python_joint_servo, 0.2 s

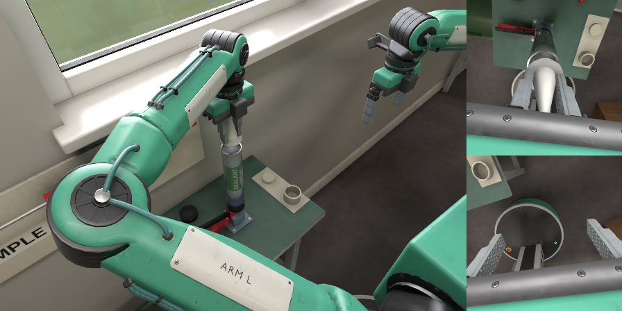R joints 114 52 -87 124 -66 99 -106, 431 -211 341, 0 1 -100, 0 -100 -1, 110. L joints 124 36 -106 98 117 -91 64, 568 167 361, 1 0 -100, 11 -99 0, 28. Torso joints 493. Base. Camera 98 443 844, 60 -36 -71, -55 -83 -5
right.servo_j([1.991, 0.916, -1.519, 2.156, -1.143, 1.735, -1.857])
right.gripper.move(0.110)
left.servo_j([2.160, 0.635, -1.852, 1.706, 2.037, -1.587, 1.124])
left.gripper.move(0.028)
torso.move(0.493)
base.move(0.000, 0.000, 0.000)

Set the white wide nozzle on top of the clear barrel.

left.servo_j([2.146, 0.643, -1.857, 1.722, 2.022, -1.572, 1.129])
left.gripper.move(0.023)
